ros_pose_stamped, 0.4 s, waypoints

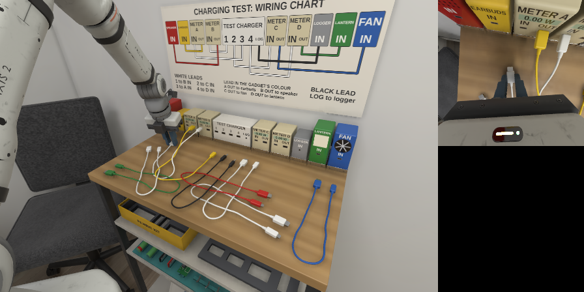R 627 -225 14, 23 -12 -97, -48 -88 0, 16. Base. Camera -108 -260 398, 85 -16 -50, -21 -98 -5
pose: {position: {x: 0.6275, y: -0.2251, z: 0.0142}, orientation: {x: 0.961, y: -0.244, z: 0.126, w: 0.032}}
gripper: {position: 0.0158}
base: {forward: 0.0000, left: 0.0000, turn_left: 0.000}

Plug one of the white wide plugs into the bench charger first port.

pose: {position: {x: 0.6237, y: -0.2321, z: 0.0697}, orientation: {x: 0.960, y: -0.248, z: 0.126, w: 0.032}}
gripper: {position: 0.0000}
base: {forward: 0.0000, left: -0.0001, turn_left: 0.000}
